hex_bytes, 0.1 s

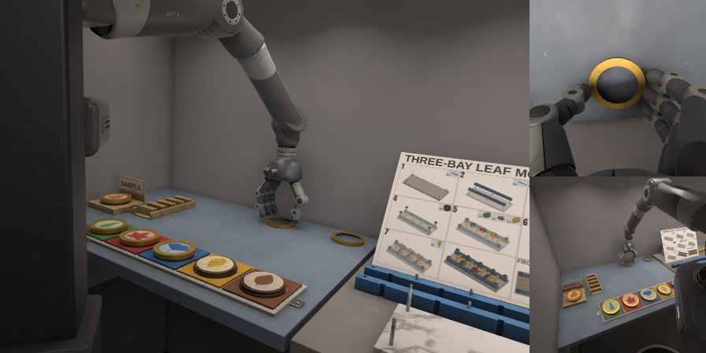R 74 320 1111, 0 100 0, -78 0 63, 77, tips 0 -51 175, 30 49 178, 0 49 178, -30 49 178. Base. Camera 358, 1 19 98, 100 -7 0

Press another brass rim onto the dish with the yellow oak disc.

80A8058238008008008B080080D80080080D80080081A80080081A800800800800
